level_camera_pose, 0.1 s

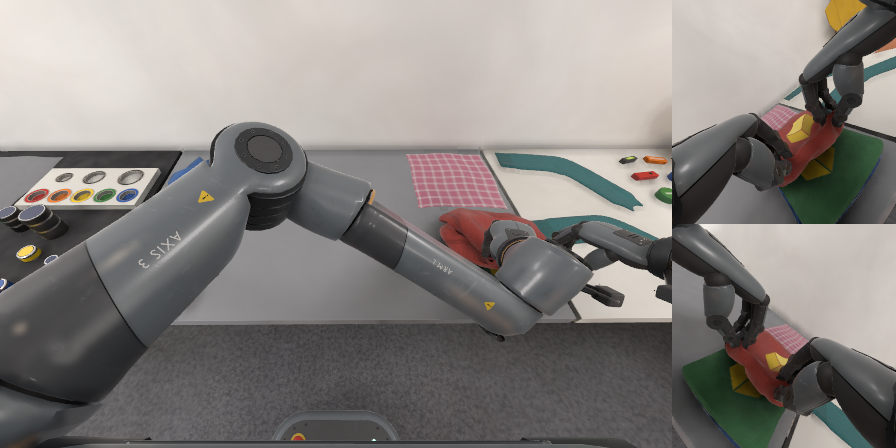R 435 454 288, -18 97 15, -28 -20 94, 1, tips 18 41 122, 25 58 125, 6 58 125, -13 50 121. L 328 451 288, 17 97 16, -29 21 -93, 0, tips 17 -46 121, 25 -58 125, 6 -56 124, -13 -52 121. Base. Head 0 50. Camera 1332, 0 77 64, 100 0 0
R609613322482597515472480594001t500500500i500500500m500500500r500500500 L582613322517597516471521407000t500500500i500500500m500500500r500500500 B500500500 E500500

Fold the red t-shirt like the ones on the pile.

R609616319482597516472479594000t504530484i498479490m500487494r500501500 L582615319517597516471521407000t504476487i498520492m500508496r500499500
